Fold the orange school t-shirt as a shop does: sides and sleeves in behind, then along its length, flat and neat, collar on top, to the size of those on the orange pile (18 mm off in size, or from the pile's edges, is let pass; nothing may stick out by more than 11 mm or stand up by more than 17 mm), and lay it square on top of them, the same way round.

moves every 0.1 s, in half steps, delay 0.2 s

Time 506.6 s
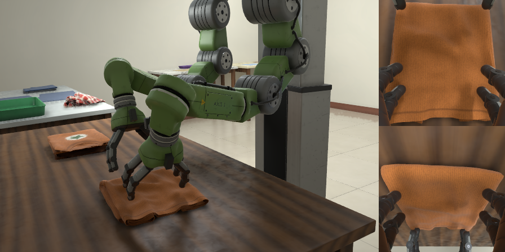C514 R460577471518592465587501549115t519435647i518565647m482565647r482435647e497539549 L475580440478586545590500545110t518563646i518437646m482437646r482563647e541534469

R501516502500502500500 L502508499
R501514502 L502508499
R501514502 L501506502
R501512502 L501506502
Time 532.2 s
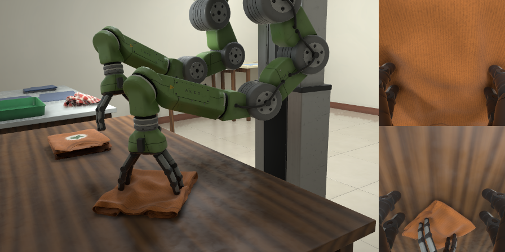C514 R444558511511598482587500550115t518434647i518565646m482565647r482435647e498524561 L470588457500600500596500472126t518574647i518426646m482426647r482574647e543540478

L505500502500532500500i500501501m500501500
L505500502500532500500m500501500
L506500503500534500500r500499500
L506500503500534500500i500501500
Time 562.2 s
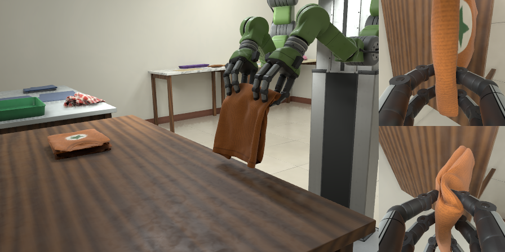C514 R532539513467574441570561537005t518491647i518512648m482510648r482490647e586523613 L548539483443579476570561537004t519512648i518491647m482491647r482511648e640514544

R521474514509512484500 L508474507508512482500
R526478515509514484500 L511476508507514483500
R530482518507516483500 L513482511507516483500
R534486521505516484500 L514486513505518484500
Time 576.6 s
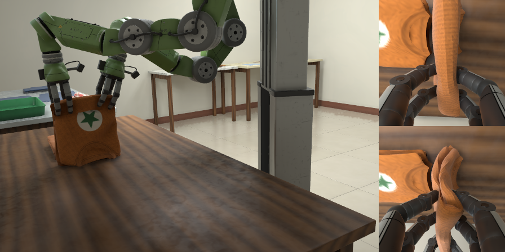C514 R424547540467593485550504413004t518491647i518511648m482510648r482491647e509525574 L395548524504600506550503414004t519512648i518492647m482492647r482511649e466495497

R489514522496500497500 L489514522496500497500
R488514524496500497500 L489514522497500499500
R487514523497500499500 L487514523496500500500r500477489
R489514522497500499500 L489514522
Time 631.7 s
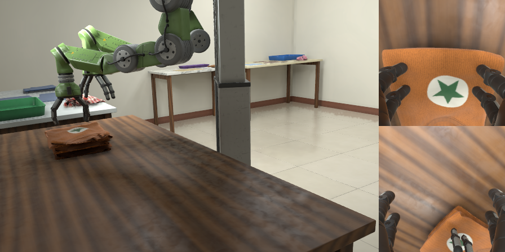C514 R395553627500600500591500458126t519425646i518574646m482574647r482426646e467514637 L378569586501600496590501545097t518556647i518443647m482444647r482556647e448511558

L503472494503500501500
L504480495503500501500
L503488496
hold
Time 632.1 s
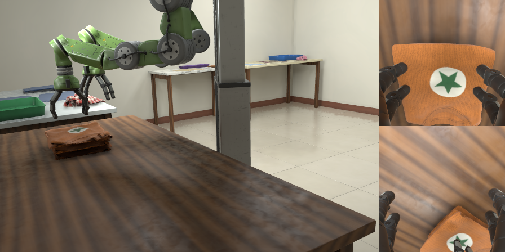C514 R395553627500600500591500458126t519425646i518574646m482574647r482426646e467514636 L378563585500600499590501545097t518556647i518443647m482444647r482557646e449509556

L502498499
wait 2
R504498503 L504500500
R506498506 L506504503
R508498514 L508508507
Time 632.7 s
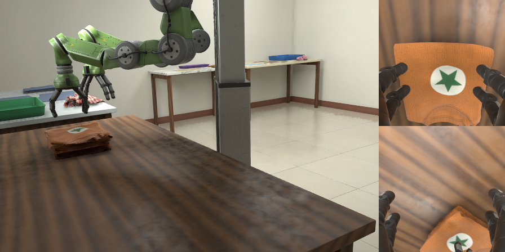C514 R395553627500600500591500458126t519425646i518574646m482574647r482426646e467514636 L378561585499600499590501545097t518556647i518443647m482444647r482557646e450508556

R509500520 L512512510497500499500
R511500526 L514518513
R515500528 L514522513497500499500
R513498529 L514524513496500500500
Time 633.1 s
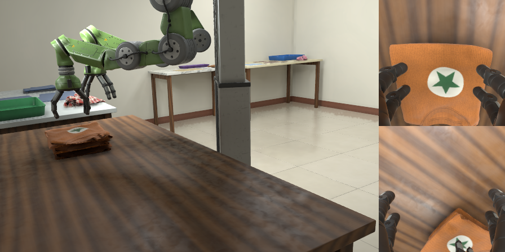C514 R396553629500600500591500458126t519425646i518574646m482574647r482426646e469514637 L380563586500600498589501545097t518556647i518443647m482444647r482557646e451509556

R512498527 L516526512496500500500
R513498525500500500500 L512528510495500498500
R511500521 L509530509
R508500516 L508530507497500499500
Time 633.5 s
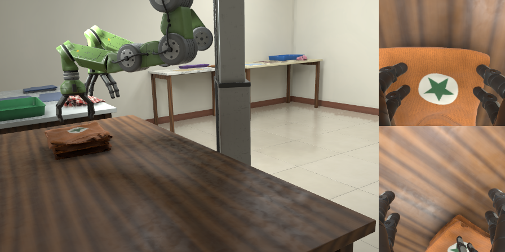C514 R398553636500600500591500458126t519425646i518574646m482574647r482426647e472513639 L383569589500600495589502545097t518556647i518443647m482444647r482557646e452511558

R505498509 L509528504497500499500
R504498503 L505522502497500499500
L504518500
L504514500498500501500
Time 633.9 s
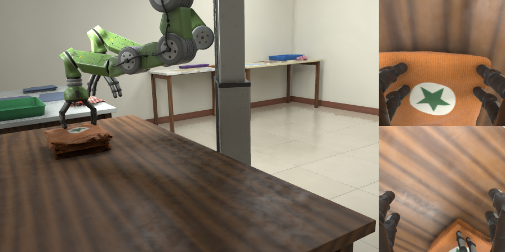C514 R400553640500600500591500458126t519425646i518574646m482574647r482426647e473513639 L384575590502600492589502545097t518556647i518443647m482444647r482557646e452513559

L504510498
Lr500500501
hold
hold
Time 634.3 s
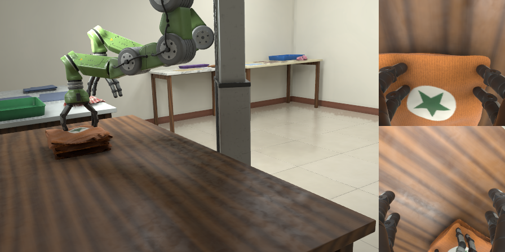C514 R400553640500600500591500458126t519425646i518574646m482574647r482426647e473513639 L384578591502600492589502545097t518556646i518443647m482444646r482557646e451514560

hold
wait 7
L504504498
L504498498
L504488498r500499500
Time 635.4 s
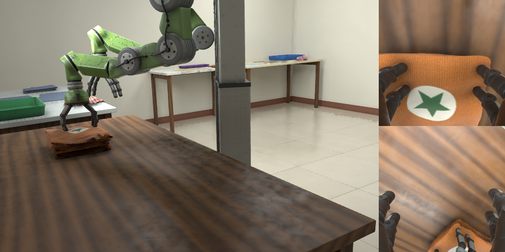C514 R400553640500600500591500458126t519425646i518574646m482574647r482426647e473513639 L384578591502600492590501545097t518556646i518443647m482444646r482557647e451514560

L503478496501498502500
R503498501 L501466497
L500458496503498501500
L500454491503496501500r500501500
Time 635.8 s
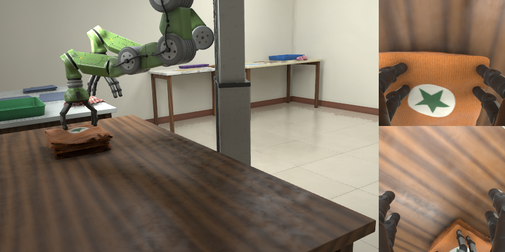C514 R400553640500600500591500458126t519425646i518574646m482574647r482426647e473513639 L385575590502600492589502545097t518556647i518443647m482444646r482556647e452513559

L499450489503496501500
L496448488504498500500
L495450487504498500500
L494452485503496501500
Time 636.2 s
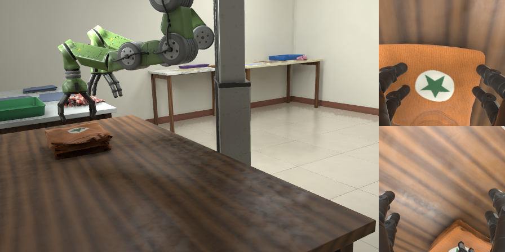C514 R400553640500600500591500458126t519425646i518574646m482574647r482426647e473513639 L384565589501600494588502547097t518556647i518443647m482444646r482556647e452509558

L493452483503496501500
L493456483503498501500
L493462483503498501500
L494468485503498501500
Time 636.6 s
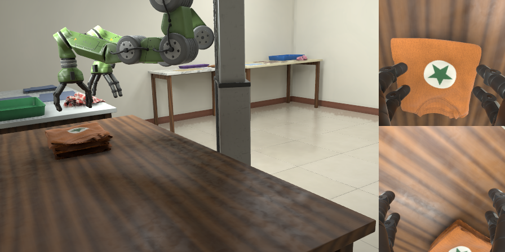C514 R400553640500600500591500458126t519425646i518574646m482574647r482426647e473513639 L382555586501600497587501549097t518556647i518443647m482444646r482556647e452504557

L495474487502498499500
L497480490502498499500
L499488494
hold
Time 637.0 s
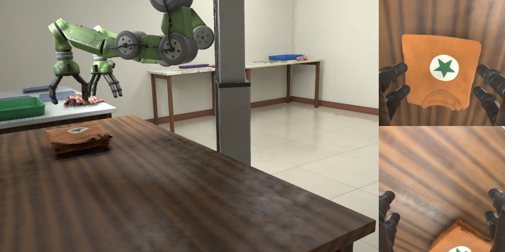C514 R400553640500600500591500458126t519425646i518574646m482574647r482426647e473513639 L381547583500600499586500550097t518556647i518443647m482444646r482556647e451500555

hold
L502498499
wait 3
L503498496t500506500i500495500m500494500r500506500
L502498492t500510500i500489500m500489500r500511500
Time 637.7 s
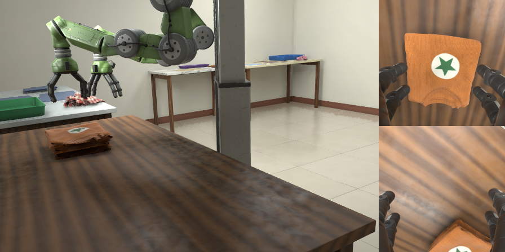C514 R400553640500600500591500458126t519425646i518574646m482574647r482426647e474513639 L380546582501600500586500551097t518556647i518443647m482444646r482556647e450499555

L501500486t500513501i500484500m500484500r500516500
L502500478t500518497i500482497m500483497r500517496
L502500470t500514496i500485495m500485495r500515495
L503500462t500511495
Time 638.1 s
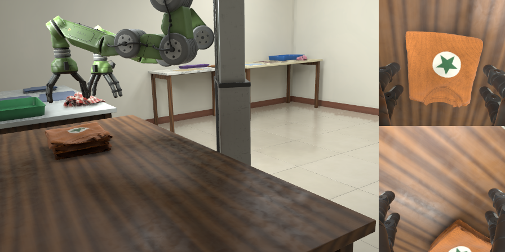C514 R400553640500600500591500458126t519425646i518574646m482574647r482426647e474513639 L380546581500600500586500551117t518566647i518433647m482433647r482567647e451499554

L503498455t500507497m500494497r500506497
L504498448
L506500443t500500499
L507500437
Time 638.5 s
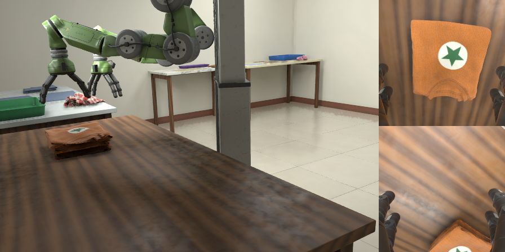C514 R400553640500600500591500458126t519425646i518574646m482574647r482426647e473513639 L380546571500600500586500551126t518583642i518418642m482418642r482582642e452500551

L508500430t500499500
L511500426
L513502423
L513502418
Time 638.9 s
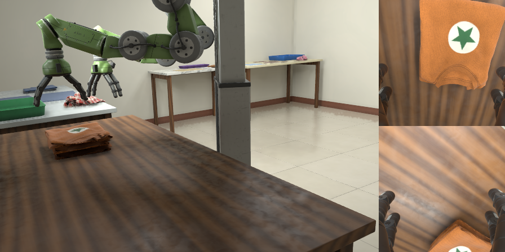C514 R400553640500600500591500458126t519425646i518574646m482574647r482426647e473513639 L381546559500600500586500551126t518582641i518418642m482418642r482582642e455501546

L515502417
L518502415
L518502415
L519502417
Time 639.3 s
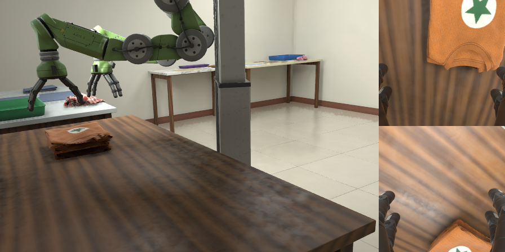C514 R400553640500600500591500458126t519425646i518574646m482574647r482426647e473513639 L384547539500600500586499551126t518583642i518418642m482418642r482582642e458504541

L520502419
L521502421
L520502426
L519502433
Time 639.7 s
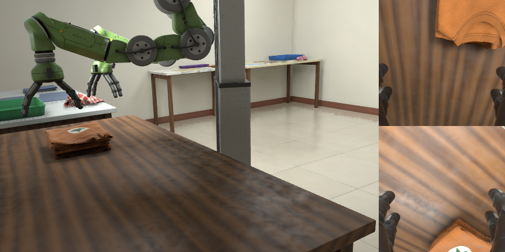C514 R400553640500600500591500458126t519425646i518574646m482574647r482426647e473513639 L388548520500600500586499551126t518583642i518418642m482418642r482582642e460505536

L518500440
L517500448
L514502458
L512502467
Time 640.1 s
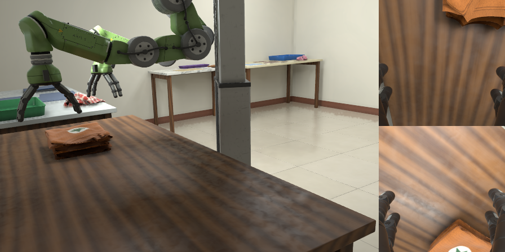C514 R400553640500600500591500458126t519425646i518574646m482574647r482426647e473513639 L391548506500600500586499551126t518583642i518418642m482418642r482582642e461506532

L508500477
L507498487
L504498495
L502498499
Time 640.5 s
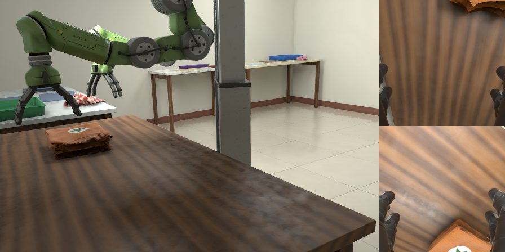C514 R400553640500600500591500458126t519425646i518574646m482574647r482426647e473513639 L393549499501600500586499551126t518583642i518418642m482418642r482582642e461506529

hold
hold
hold
hold
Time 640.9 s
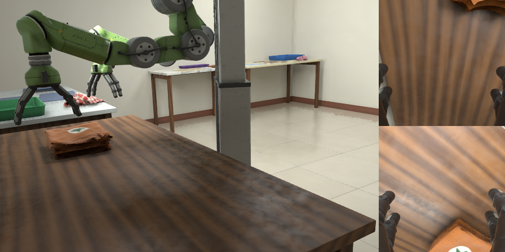C514 R400553640500600500591500458126t519425646i518574646m482574647r482426647e473513639 L393548499501600500586500551126t518583642i518418642m482418642r482582642e461506529

hold
hold
hold
hold
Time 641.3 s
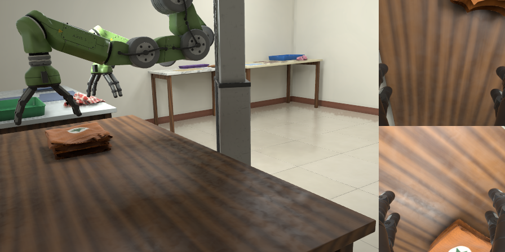C514 R400553640500600500591500458126t519425646i518574646m482574647r482426647e473513639 L393549499501600500586500551126t518583642i518418642m482418642r482582642e461506529

done
